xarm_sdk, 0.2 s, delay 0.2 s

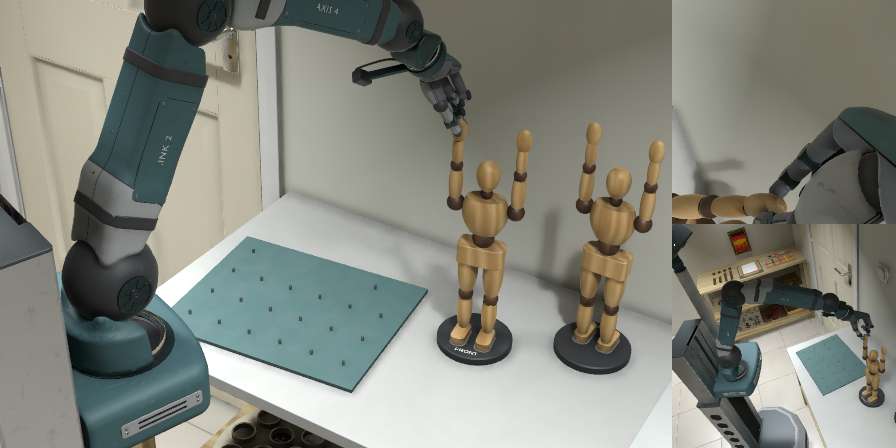R 671 45 408, 23 -34 -91, 83 55 0, 6, tips 15 31 124, 16 60 126, 6 43 74. Camera -395 -1052 1194, 51 67 -54, 80 -60 0
arm.set_servo_cartesian([670.7, 45.1, 407.8, 179.9, 24.4, 123.6])
arm.set_gripper_position(51)
arm.move_thumb(15.3, 31.2, 124.5)
arm.move_index(15.5, 60.4, 126.0)
arm.move_middle(6.4, 43.5, 74.4)

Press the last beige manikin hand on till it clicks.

arm.set_gripper_position(0)
arm.move_thumb(15.3, 38.6, 122.9)
arm.move_index(17.0, 50.8, 123.6)
arm.move_middle(6.4, 43.5, 71.4)
